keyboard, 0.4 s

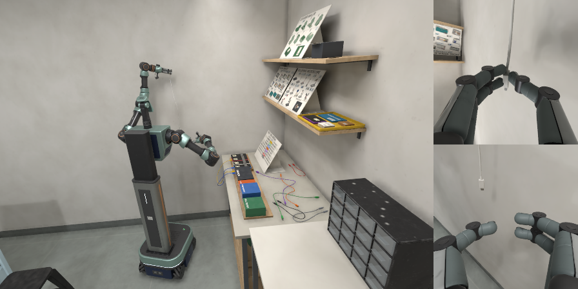R -276 745 2131, -54 30 78, 74 -27 62, 23, tips 0 -21 129, 12 20 131, -12 20 131. L -434 81 2144, 75 29 59, -62 1 79, 3, tips 0 11 145, 12 -7 147, -12 -10 146. Base. Camera 1800, -3 35 93, 100 8 0

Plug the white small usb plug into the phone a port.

L> x3 B -9 5 4.0
